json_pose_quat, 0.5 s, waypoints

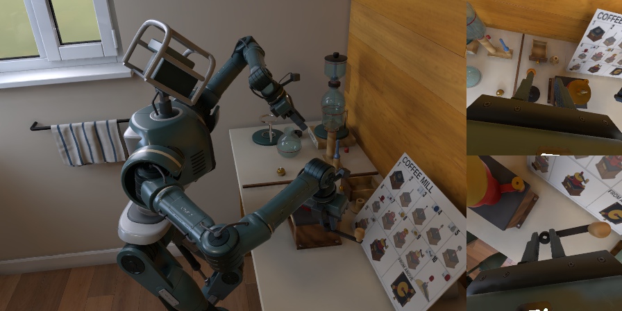R 519 -175 171, 15 27 -95, 88 -47 1, 21. L 433 161 313, 63 11 -77, 17 -99 0, 42. Base. Camera 462 -1122 933, -18 85 -50, 98 17 -6
{"right": {"position": [0.519, -0.175, 0.171], "rotation": [0.077, -0.846, -0.510, -0.136], "gripper": 0.021}, "left": {"position": [0.433, 0.161, 0.313], "rotation": [0.028, -0.937, -0.081, -0.337], "gripper": 0.042}, "base": [0.000, 0.000, 0.000]}

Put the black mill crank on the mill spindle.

{"right": {"position": [0.497, -0.074, 0.232], "rotation": [0.036, -0.961, -0.227, -0.154], "gripper": 0.012}}
